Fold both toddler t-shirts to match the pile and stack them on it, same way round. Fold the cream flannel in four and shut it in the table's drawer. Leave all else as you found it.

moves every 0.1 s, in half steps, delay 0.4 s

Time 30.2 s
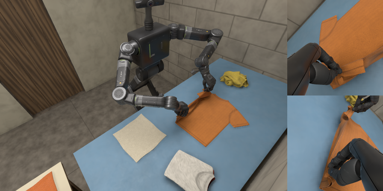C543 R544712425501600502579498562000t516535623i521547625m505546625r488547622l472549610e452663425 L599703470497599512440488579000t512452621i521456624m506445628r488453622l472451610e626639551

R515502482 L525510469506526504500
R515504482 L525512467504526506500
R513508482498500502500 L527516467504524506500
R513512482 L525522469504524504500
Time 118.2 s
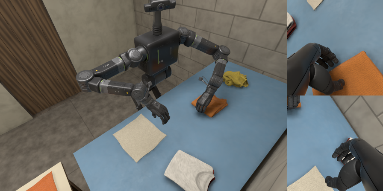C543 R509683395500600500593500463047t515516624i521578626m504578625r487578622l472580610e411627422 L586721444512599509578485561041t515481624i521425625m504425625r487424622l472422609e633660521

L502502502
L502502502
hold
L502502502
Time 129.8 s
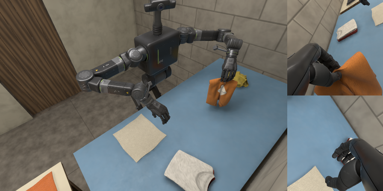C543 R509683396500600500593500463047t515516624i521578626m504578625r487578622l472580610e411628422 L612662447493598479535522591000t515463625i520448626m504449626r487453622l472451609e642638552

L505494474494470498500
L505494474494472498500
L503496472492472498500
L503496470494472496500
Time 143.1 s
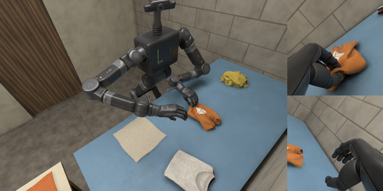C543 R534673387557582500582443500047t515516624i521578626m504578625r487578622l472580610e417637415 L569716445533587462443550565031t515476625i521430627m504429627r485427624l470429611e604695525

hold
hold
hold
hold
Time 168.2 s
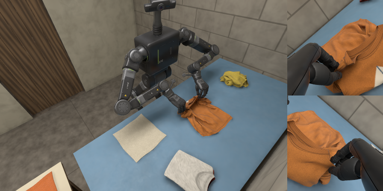C543 R549713434522597494575479437000t515539625i524552626m504550625r487547622l472549609e452673410 L587713463501597477457521588000t515463625i522449626m504447626r488453622l472451609e628674555

R502498498 L502498498
R502498496 L504498498
hold
hold
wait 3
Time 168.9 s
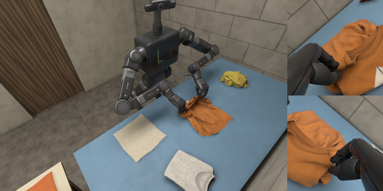C543 R549713433522597494575479437000t515539625i524552626m504550625r487547622l472549609e452673410 L587713462501597477457521588000t515463625i522449626m504447626r488453622l472451609e628673555

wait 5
B494500500
B483500500
B469500500
B456500501
B448500501
B444500501
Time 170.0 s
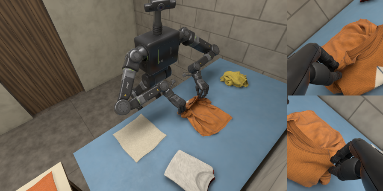C543 R549713434521598494575480437000t515539625i524552626m504550625r487547622l472549609e450673412 L587713463501597478457521588000t515463625i522449626m504447626r488453622l472451609e626673558

B446500500
B452500500
B463500500
B475500501
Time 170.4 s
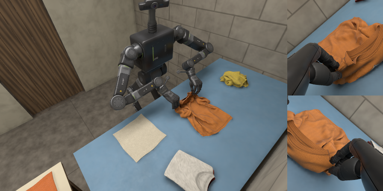C543 R536713450522597494575479437000t515539625i524552626m504550625r487547622l472549609e438673429 L574713479501597477457521588000t515463625i522449626m504447626r488453622l472451609e613673574

B488500500
hold
hold
hold
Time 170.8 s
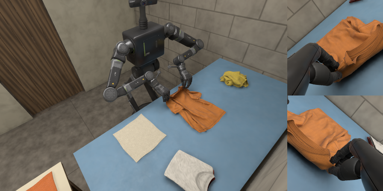C543 R524713465522597493575479437000t515539625i524552626m504550625r487547622l472549609e428673442 L562713494501597477457522588000t515463625i522449626m504447626r488453622l472451609e603673587

hold
hold
hold
hold
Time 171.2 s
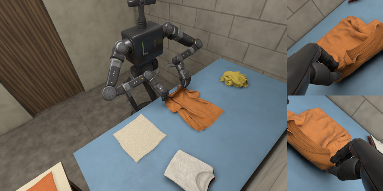C543 R524713465521597494575480437000t515539625i524552626m504550625r487547622l472549609e427673442 L562713494501597477457521588000t515463625i522449626m504447626r488453622l472451609e602673588

L502500498
hold
hold
R496506502496500494500 L498506504494500496500
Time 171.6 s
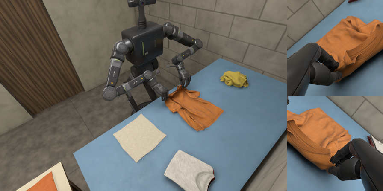C543 R524713466522597494575479437000t515539625i524552626m504550625r487547622l472549609e427673442 L561713495501597477457521588000t515463625i522449626m504447626r488453622l472451609e602673588

R492512506490500488500 L494512508486500492500
R488520510485500482500 L491520516480500489500
R486522514481500479500 L489520518476500487500
R484524514479500477500 L489524518474500487500
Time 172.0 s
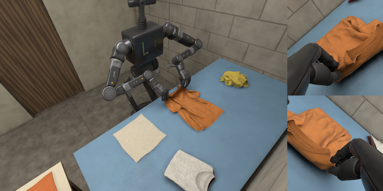C543 R524713466522597493575479437000t515539625i524552626m504550625r487547622l472549609e426673443 L562713495501597477457521588000t515463625i522449626m504447626r488453622l472451609e602674589

R484524514479500477500 L489524516472500487500
R488524510483500479500 L491524516476500489500
R492518508487500482500 L492518512482500491500
R494510504492500490500 L496510506488500494500
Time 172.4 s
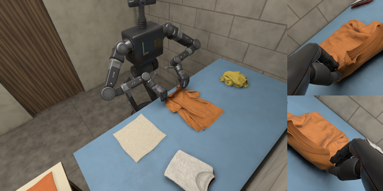C543 R522717468533593483571463440000t515539625i524552626m504550625r487547622l472549609e420678448 L560717497509593463459537583000t515463625i522449626m504447626r488453622l472451609e598677596

R498504500496500496500
hold
hold
hold
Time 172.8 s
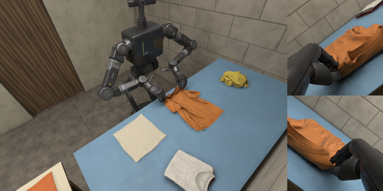C543 R520721470545585473565448445000t515539625i524552626m504550625r487547622l472549609e416681453 L558721500515585450462552577000t515463625i522449626m504447626r488453622l472451609e593680602

R502498498504500504500t501517494i497491496m500498498r500503500l499502501 L502498498506500502500t501483494i498508497m501503498r500497500l499497501
R502496498508500510500t500501498i498504500m500510500r500511501l498512502 L502496498512500506500t500498498i499492501m500492500r499488501l498488502
R502494496512500516500t500483499i498519500m500522501r498529502l499524502e513488482 L502494496518500507500t500515499i500479500m500482500r499478501l499476501
R502494496515498518500t500476500i499522500m500525501r499529501l501525500 L502496496522500509500t499522499i499476499m500478500r500477500l501476500
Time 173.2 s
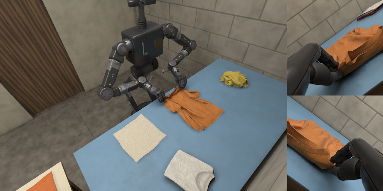C543 R520721470546584472565447446000t515539625i524552626m504550625r487547622l472549609e416681453 L558721500515584449462553576000t516463625i522449626m504447626r488453622l472451609e593680602

R502496498517498519500t500477500i499520499m500517500r501518499 L502494496522500511500t499522500i499481499r501485499
R502496498517500519500t500488500m500509499r502507498l502508499 L502496496522500511500t500511500m500491499r501490499l502491499e519488473
R504496498515500518500l501505499 L502496498520500509500r500494500l501495499
R504494498510500514500t500499500 L502496498516500508500
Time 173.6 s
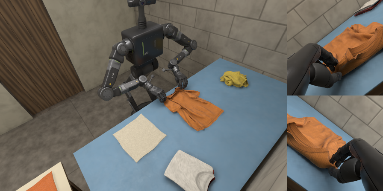C543 R520721469538590479569457442026t515527625i522568626m504569626r486572624l471571611e418679451 L558721500511590458460543581027t515473625i522432626m504431626r487433622l471430611e595679599

R502496500506500508500 Lr500498500
R500498500t500501500
hold
hold
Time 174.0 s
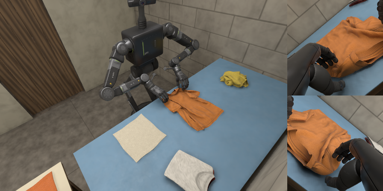C543 R520720470528595488574471439048t515515624i521578625m504578625r488578622l472580609e421677448 L558720500505595471458529586047t515484624i521423626m504422625r487423622l473420609e598677595

hold
hold
L498500500
hold
hold
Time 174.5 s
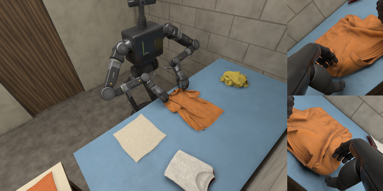C543 R520720470527596489574472438047t515516624i521578625m504578625r488579622l472580609e422677447 L558720500505596472458528586047t515484625i521423626m504422625r488422622l473420609e598677595

hold
hold
R498500502504500506500 L498500502508500502500
R494500508506500514500 L494500506516500504500
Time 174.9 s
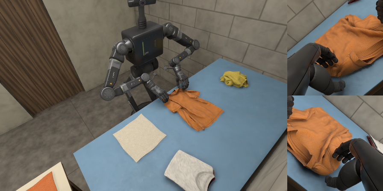C543 R520720470527596489574472438047t515516624i521578625m504578625r488579622l472580609e422677447 L558720500505596472458528586047t515484625i521423626m504422625r488422622l473420609e598677595

R492498512509500520500 L490498510522500505500
R488498514511500526500 L488498512526500507500
R487498518515502530500e540498485 L489498516532500507500
R487498518515502532500 L487498518534500507500
R485498520515500530500 L483498521534502509500
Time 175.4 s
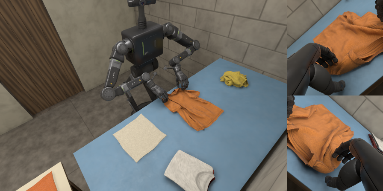C543 R518720472517598494576483437047t515516624i521578625m504578625r488579622l472580609e424677447 L557720502502598482457517589047t515484625i521423626m504422625r488422622l473420609e599677592

R483498521517496527500 L483496521532502511500
R483496521517496525500 L485494520528504511500
R483492517515496524500 L487494520524504509500e509492476
R485492516515496520500 L489492518520504509500
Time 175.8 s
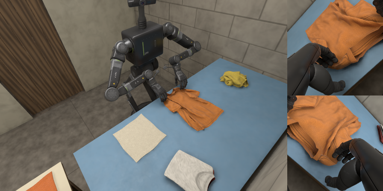C543 R515720476497600504577505436047t515516624i521578625m504578625r488579622l472581609e431677444 L553720507497600505457494590047t515484625i521423626m504422625r488422622l473420609e599678585

R485492516515494518500 L489492516520504509500
R486492512512496514500 L490492514516504508500
R490492508508496512500 L492492512514504506500
R494494504
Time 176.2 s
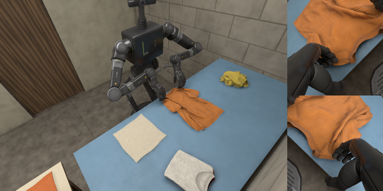C543 R511719480484598513577521440047t515516624i521578625m504578625r488579622l472581609e435676443 L551719511491598519460479589047t515484625i521423626m504422625r488422622l473420609e601677580

L498496502
hold
hold
hold
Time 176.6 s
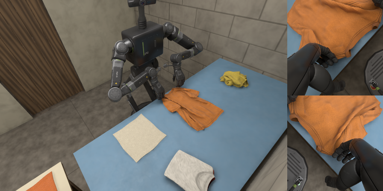C543 R509718482475595518576531443047t515516624i521578625m504578625r488579622l472581609e437676442 L549718514488595529463469588047t515484625i521423626m504422625r488422622l473420609e601676577

R500500502
L500500500
R500502502
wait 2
R500498500
hold
R502490496500502500500t500505500i500495500m500495500r500495500l500495500 L504490496500496500500t500494500i500506500m500505500r500505500l500504500
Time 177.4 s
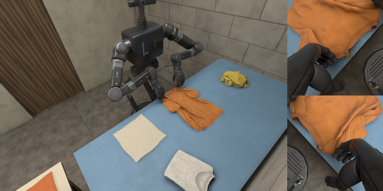C543 R509718482475595519576531443047t515516624i521578625m504578625r488579622l472581609e437676442 L549718514488595529463469588047t515484625i521423626m504422625r488422622l473420609e601676577

R506476488498506498500 L512476492498492498500
R511462478494510494500t500505500i500495500m500495500r500495500l500495500 L520462485494486494500i500506500r500505500l500504500
R515452470492512492500t500504500i500495500m500496500r500495500l500496500 L527454481492482492500t500499500i500502500r500504500l500505500
R519452463490514492500t500503499i500498500m500499500 L535454475490480492500t500495499i500503499m500501500l500504500
R523460457490516492500t500501500i500498500m500499500e514480486 L543464471490478490500t500498500i501501500m500502501l500501500
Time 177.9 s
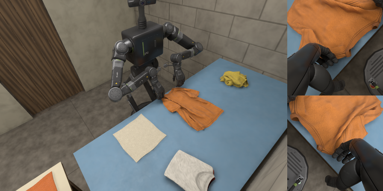C543 R509717481476595519576530442040t515519624i521574625m504574625r488575622l472577609e437675442 L550716513488595528461469587039t515480625i521427626m504426625r488426622l473423609e601676577

R528476451490516490500t500503500i500498500m500499500e510482488 L549478466490474490500t500497499i500502499m500501500l500501500
R532488447488518490500t500508499i500495499m500497500 L553490462488472488500t500493498i500504499m500502499
R536498443488518488500t500501500i500499500m500499500 L555498460488472488500t499500500i500499500m500502500
R538502441488520488500i500501500 L559502458488472488500i500498501
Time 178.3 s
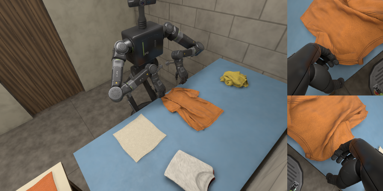C543 R513708474483597514571522433033t515523624i521571625m504571625r488570622l472573609e440672439 L557708508489597520448477583032t515476624i521431625m504428625r488429622l473427609e603674574

R540506439488518488500 L561504458488472488500e502496492
R540508439488518490500t500498500 L561508456488474490500t500502501e502496490
R540510441488516490500 L559510458488476490500e500500490
R538514443490516490500 L557514460490476490500e498504490
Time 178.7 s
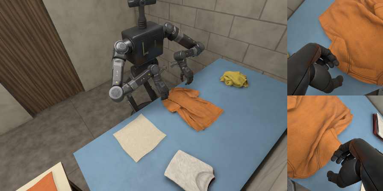C543 R520707463491599508563512424028t515526624i521568625m504570625r488570622l472573609e441671438 L568707500494599511432488572029t515475624i521431625m504430625r488429622l473428609e603674573

R534514451490514490500 L551514464490480490500
R529514459492512492500 L543514471492484492500
R519512471 L529510479494488494500
R508506486498504498500
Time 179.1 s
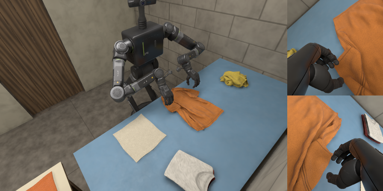C543 R529710449499600501553501416031t515524624i521569625m504570625r488570622l472573609e444672438 L581710490500600502419499558031t515477625i521430626m504430626r488429622l473428609e603674570

L502500498
hold
hold
hold
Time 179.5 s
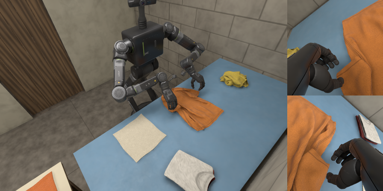C543 R533712444501600498550498413031t515524624i521569625m504570625r488570622l472573609e445673439 L587712486503600498415503553031t515477625i521430626m504430626r488429622l473428609e602674569

hold
R500496502 L498498502
L498496502
hold
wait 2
